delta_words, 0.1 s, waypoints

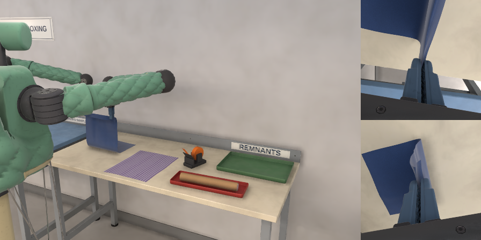R -424 562 1981, 0 100 -1, -50 0 -87, 3. L -593 561 2077, 0 100 -1, -50 -1 -87, 3. Base. Camera 799, 0 28 96, 100 1 0

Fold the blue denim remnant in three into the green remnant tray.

R right 48 up 78 away 85 tipaway 0 open 3 L right 49 up 78 away 86 tipaway 1 open 3 B500500500
